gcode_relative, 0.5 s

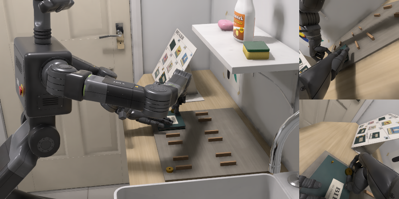R 545 -98 803, 0 0 -100, 35 94 0, 11, tips 13 28 107, 18 65 108, 6 45 63, -10 43 56, -22 42 51. L 383 -178 769, 22 -5 -98, -95 20 -22, 29, tips 56 -104 74, 26 -144 97, 4 -153 102, -18 -145 97, -40 -123 85. Base. Camera -217 -1505 1560, 38 83 -40, 90 -43 -3

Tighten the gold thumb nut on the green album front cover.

T1 G91 G1 X0.0 Y0.3 Z0.1 A0.1 B0.1 C0.1 S17.8
T1 M100 (thumb) 2.8 -3.3 -0.7
T1 M100 (index) -0.5 4.9 -1.0
T1 M100 (middle) 0.0 -1.5 8.7
T1 M100 (ring) 0.2 -2.3 7.4
T1 M100 (little) 0.2 -2.1 5.6
T2 G91 G1 X0.0 Y0.0 Z0.0 A0.0 B0.0 C0.0 S14.5
